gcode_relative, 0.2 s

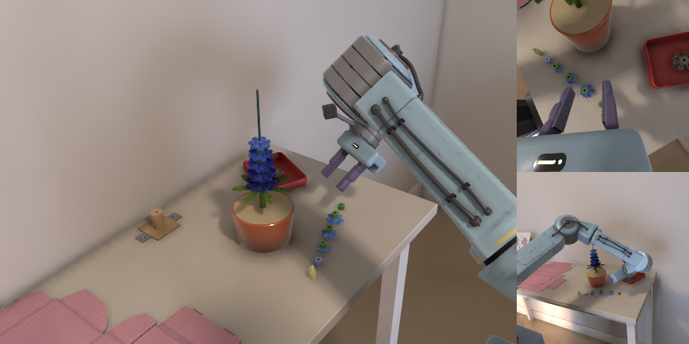R 564 -258 83, 33 70 -64, 91 -41 2, 43. Camera 64 521 665, 56 -64 -53, -77 -64 -4

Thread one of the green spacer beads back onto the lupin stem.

G91 G1 X-9.3 Y-19.8 Z-26.8
